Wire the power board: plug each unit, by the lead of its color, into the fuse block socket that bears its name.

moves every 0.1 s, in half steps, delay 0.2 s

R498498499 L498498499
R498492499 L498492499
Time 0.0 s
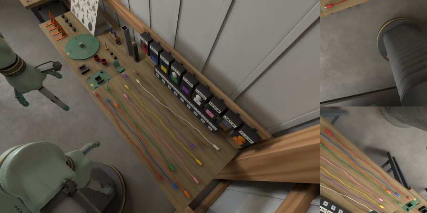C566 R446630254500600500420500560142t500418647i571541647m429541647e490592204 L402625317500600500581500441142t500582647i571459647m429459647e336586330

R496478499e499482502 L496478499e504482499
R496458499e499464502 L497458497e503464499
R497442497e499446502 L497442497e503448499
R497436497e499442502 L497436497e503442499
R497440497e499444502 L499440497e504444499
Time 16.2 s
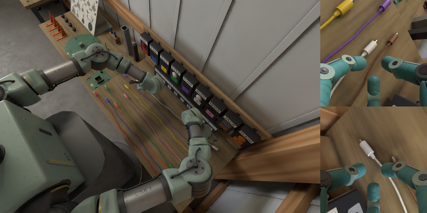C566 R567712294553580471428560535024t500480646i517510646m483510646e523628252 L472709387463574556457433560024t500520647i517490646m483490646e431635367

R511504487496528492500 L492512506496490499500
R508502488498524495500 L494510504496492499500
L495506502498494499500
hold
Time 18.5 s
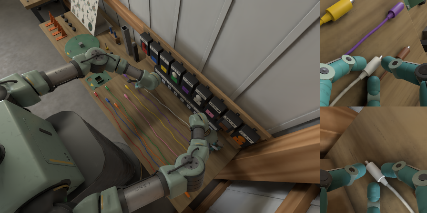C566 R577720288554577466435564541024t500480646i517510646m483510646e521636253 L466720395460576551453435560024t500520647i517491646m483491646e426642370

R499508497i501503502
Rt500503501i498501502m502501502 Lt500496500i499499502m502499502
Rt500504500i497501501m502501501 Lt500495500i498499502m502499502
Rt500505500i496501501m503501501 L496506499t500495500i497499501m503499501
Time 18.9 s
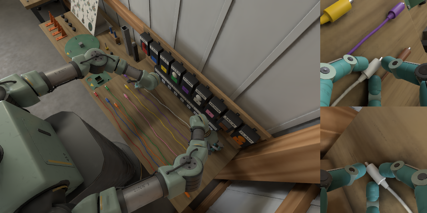C566 R578721288555577466435564540021t500480646i516507645m485507645e520637254 L466721396461576551453436560021t500520647i516493645m484493645e426643369

Rt500505500i496501501m503501501 Lt500495500i496499501m504500501
Rt500505500i501504501m499503501 Lt500495500i500497501m500497501
Rt500501499i499503500m501503500 Lt500499499i499498500m501498500
Rt500503497i495501498m504501498 Lt500497498i495500498m505500498
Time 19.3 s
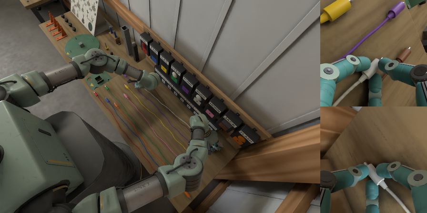C566 R578721288555577466435564540013t500485647i514505646m487505646e520637254 L466721396461576551453435560013t500514647i514495646m487495646e426643369

R497504497t500502498m504500499
hold
Li496499499m504499499
hold
hold
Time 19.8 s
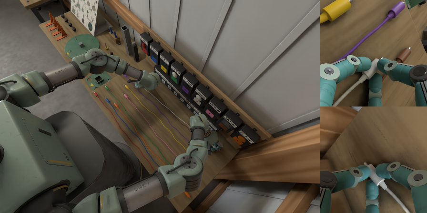C566 R578721288555577466435564540012t500486646i513504645m487505645e520637254 L466721396461576551453435560012t500514646i513496645m487495645e426643369

Rm504501499
hold
R497500497 L496500499
R494484498 L497484497
R492466499e506474502 L498466493
R491452501 L501452492
R491448501 L501450492
R492462499 L498464495m504501498
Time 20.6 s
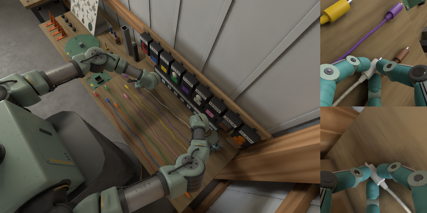C566 R578718288554577466435564540012t500487645i513506646m487506645e522633253 L466718395460576551453436560011t500512646i513494646m487494646e426640371

R494478500
hold
hold
hold
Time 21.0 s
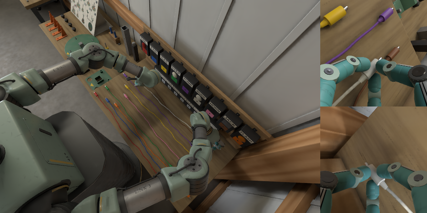C566 R577714288554577466435564540012t500487645i513506646m487506645e522630252 L466713395460576551453436560011t500512646i513494646m487494646e426637372

hold
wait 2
R494496498
hold
hold
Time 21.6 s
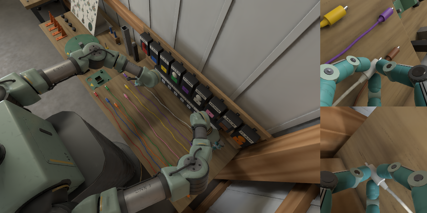C566 R577714288554577466435564540012t500487645i513506646m487506645e522630252 L466714395460576551453435560011t500512646i513494646m487494646e426637372

hold
R482466491501504498500t500502499i494499498m505499498 L489470490t500498499i495501498m505501498
R464436481501510498500 L478446479i494502498m506502498
R444412467500516500500t500502499i493498497 L462424469t500498499i494502497m506502497
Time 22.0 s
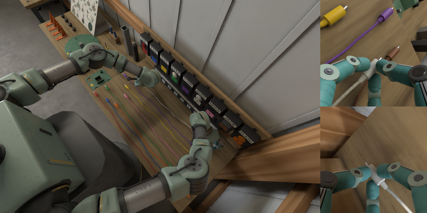C566 R576713288554577466435564541012t500487645i513506646m487506645e523630251 L466713394460576551453435560011t500512645i513494646m487494646e426637372

R425412454500518500500m506498498e516438455 L446422460i493502497
R409428440500520500500 L426436450500498500500
R398450428498520499500 L411454445500496500500
R393468419497520501500e509470452 L401468439
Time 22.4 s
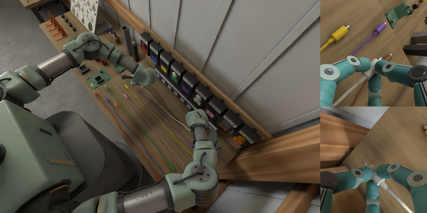C566 R565700281551577462439564547010t500489644i513505646m487505646e526618243 L459701388461577551453436560010t500511645i513495646m487495646e421624378

R388478415497520501500e507480451 L398478440499496502500
R390484416499520502500m506499497e505484457 L406494447
R395496420500520500500e504492459 L419516454
R412520430500516500500e504518472 L437542469
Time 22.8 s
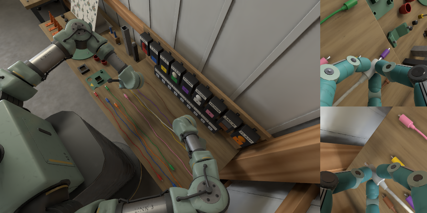C566 R548695268547577456444564553010t500489644i513505646m487505646e527612234 L443697378460576551452436560010t500511645i513495646m487495646e415616382

R432548446e503544484 L454562479m507501497
R453576458497506501500e502564494 L466576488498498499500e497546501
R467590469e499574502 L475576493e489574502
R473586473 L480566495i493501497
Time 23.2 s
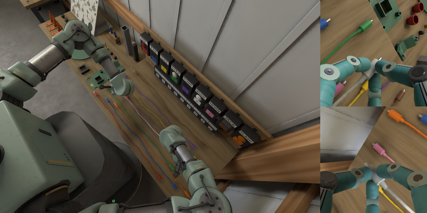C566 R535702257544577453448564557010t500489644i513505646m487505645e528617230 L434706374459576550452436559010t500511645i513494646m488495646e414622383

R478574479 L482554496
R485558482 L484542498500500500500
R491546484 L485534499
R497536486 L487528500
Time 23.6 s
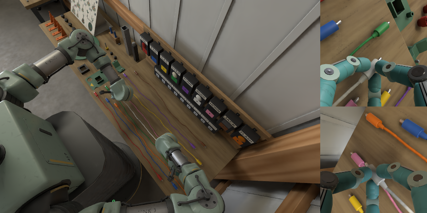C566 R532715253543576452449564556010t500489644i513505646m487505645e527627230 L431716373459577550451436559010t500511645i513494646m488494646e412631383

R500526487i494499497e497532486 L489518502i495501498m505501498
Rt500498501i497500499m503500499e497526484 L490510503t500501500i498501499m502501499
Rt500493502i502503500m498503500 Li501500500m499500500
Rt500490502i507506501m494505501 Lt500503500i502500500m498499500
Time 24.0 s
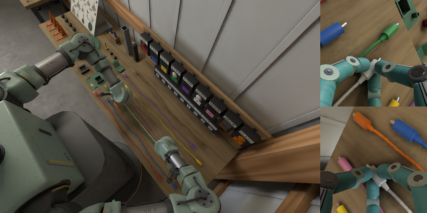C566 R532721252543577452448564557009t500489644i512505645m488505645e527632228 L430721373459577550452436560010t500510645i513493646m487494646e411635383

Rt500491502i507506502m493506502 Lt500504500i503498500m497498500
Rt500495501i507505502m494505502 Lt500505500i504497500m496498500
Ri506505502m494505502 Lt500507501i506495500m495496500
Ri507505502m494506502 Lt500506501i506495501m495495501
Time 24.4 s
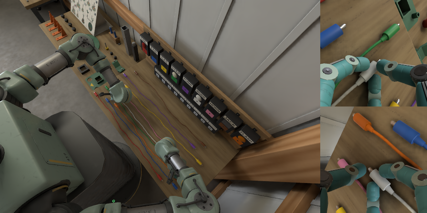C566 R532721251543576452448564556022t500479647i516508645m484508645e527633228 L429721374459577550452436559016t500514645i515493645m485493645e411635383

Ri506506503m494506503 Lt500505502i505495502m495494502
Ri506506503m494506503 Lt500503501i505495502m495494502
Rm494506503 Li504494503
Ri506506503m494506503 Lm495494502
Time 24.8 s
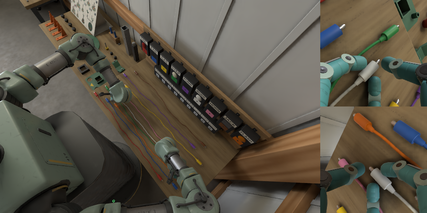C566 R532721251543576452449565556026t500478647i518509646m482509646e527633228 L429721374459577550452436559025t500521646i518491645m482491645e411635383

R496498501t500501500i503504502m497504502 L501498498t500499500i501497502m499497502
R489482507t500504498i497500499m503500499 L505482491t500497499i498499500m502500500
R485464514t500506498i494498498m506498498 L512464483t500494498i495502498m506502498
R483452519t500506498i493497497m507497497 L516452480i494503497
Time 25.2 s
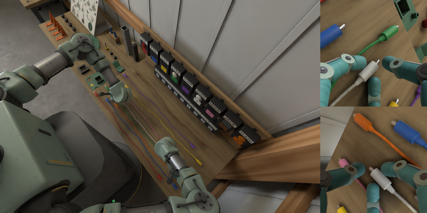C566 R531720251543577452448564557026t500479646i518510646m482510646e527632228 L429720374459577550452436559026t500521646i518490646m481490646e411634383

R481452517 L511452481t500496499i495503498m505503498
R486468510t500496501i503502502m496502502 L507468487t500503502i503498502m497498502
R492482506t500495502 L503482492m496498503
hold
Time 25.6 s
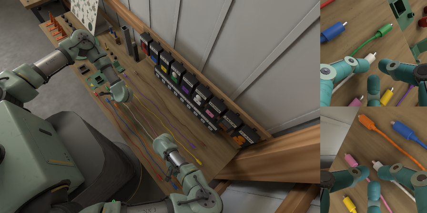C566 R529713254543577452448564557015t500484645i513508644m487508644e527627231 L432713371460577550452436560015t500516645i513492644m487492644e415628382

Rm498501501
L498498499
R498496499
hold
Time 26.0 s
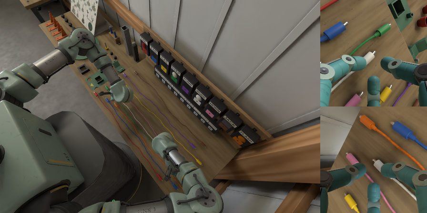C566 R529713255543577452448564557024t500480647i517510646m483510646e527626231 L432712370459577550452436560024t500519647i517490646m483490647e415627382

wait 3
R506478525 L507480517
R512458551500498500500 L515462535
R518436581 L525440556e477464517
R520430594500496500500 L529432568e478462515
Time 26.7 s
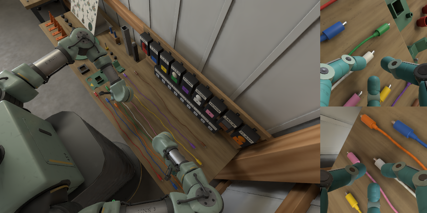C566 R530710258543577452448564557024t500480647i517510646m483510646e527624233 L433710372459577550452436559024t500519647i517490646m483490647e414626383

R522436605500496500500 L535436574500498500500e478466515
R522448612500496500500e492484552 L543448575e487482508
R518476615500496500500e477504587 L552476574
R520494617500496500500 L562498571
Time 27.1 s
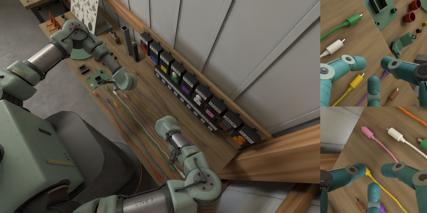C566 R534700275544577453447564555024t500480647i517510646m483510646e525618244 L439700384459577549451436559024t500520647i517490646m483490647e410620385

R518516610501496498500 L556522563
R517532595501496498500 L540540555
R518548562501496498500 L517550542
R520556528 L500554530
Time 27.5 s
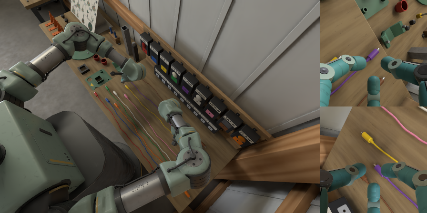C566 R537702294545577454446564554024t500480647i517510646m483510646e520622259 L449702396458577549451436559024t500520647i517490646m483490647e412625384

R519558500 L491552520
R515552486502498501500 L488544515
R509534486 L491526507
hold
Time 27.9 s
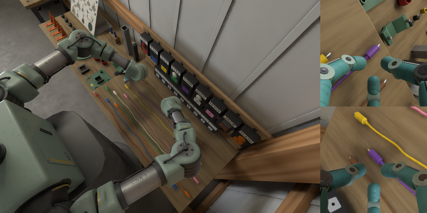C566 R540711297546576454446565554024t500480647i517510646m483510646e518631262 L448712401459577549451436559024t500520647i517490646m483490647e411633383

hold
L498498499
hold
hold
R511512487501504498500 L488512510500496500500
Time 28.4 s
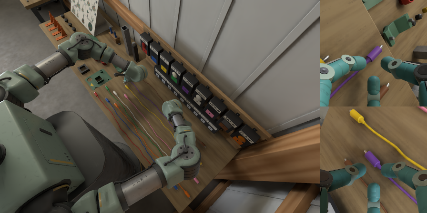C566 R541714296546577455445564554024t500480647i517510646m483510646e518633261 L448713401459577549451436559024t500520647i517490646m483490647e411634383

R521526476501510498500 L479526522500494500500
R528534470500512500500 L473534529
R525532473500512500500 L475534527501496498500
R518528479 L483528519
